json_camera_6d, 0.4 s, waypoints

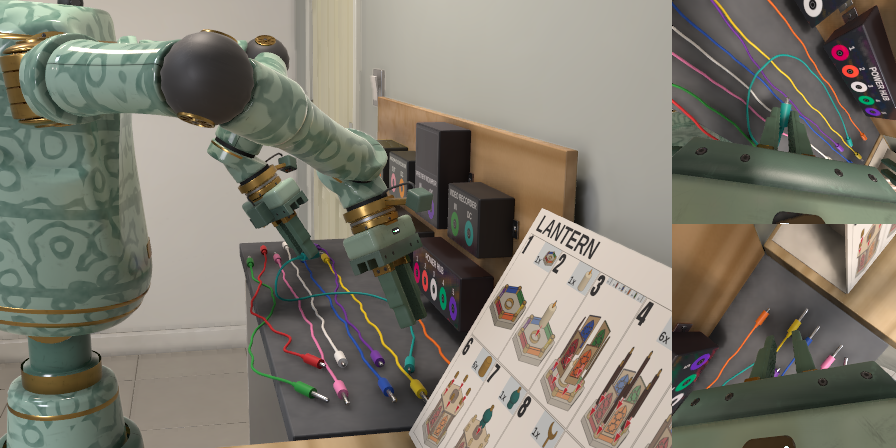R 96 115 1070, 37 93 -1, -51 19 -84, 23. L -50 45 1389, 54 82 18, 57 -20 -80, 13. Base. Camera 442, 0 -98 -21
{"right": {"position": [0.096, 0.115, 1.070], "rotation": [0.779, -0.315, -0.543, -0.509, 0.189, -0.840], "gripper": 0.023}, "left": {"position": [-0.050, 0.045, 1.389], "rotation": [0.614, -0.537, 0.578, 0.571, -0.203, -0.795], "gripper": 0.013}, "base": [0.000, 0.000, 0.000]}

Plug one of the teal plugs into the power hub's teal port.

{"right": {"position": [0.096, 0.115, 1.070], "rotation": [0.779, -0.315, -0.543, -0.509, 0.188, -0.840], "gripper": 0.023}, "left": {"position": [0.034, 0.086, 1.275], "rotation": [0.793, -0.470, 0.387, 0.270, -0.298, -0.915], "gripper": 0.000}, "base": [0.000, 0.000, 0.000]}
